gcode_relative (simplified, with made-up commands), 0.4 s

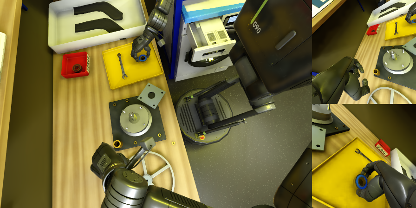R 409 -294 25, 2 1 -100, 100 9 2, 42, tips 15 16 124, 25 74 125, 5 73 125, -9 41 57, -21 40 52. L 565 197 213, 0 1 -100, -70 72 0, 9, tips 17 -30 106, 18 -64 108, 6 -43 74, -10 -40 66, -21 -39 60. Base. Camera 412 222 710, -2 -31 -95, -97 23 -6

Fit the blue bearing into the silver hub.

T1 G91 G1 X1.4 Y3.5 Z63.8 A-0.4 B-0.1 C0.0 S27.2
T1 M100 (thumb) 0.5 4.2 -3.0
T1 M100 (index) -0.1 -2.5 -1.4
T1 M100 (middle) 0.1 -2.6 -1.2
T1 M100 (ring) -0.8 2.2 -1.9
T1 M100 (little) -0.4 1.0 -1.1
T2 G91 G1 X0.0 Y0.0 Z0.0 A0.0 B0.0 C0.0 S9.2
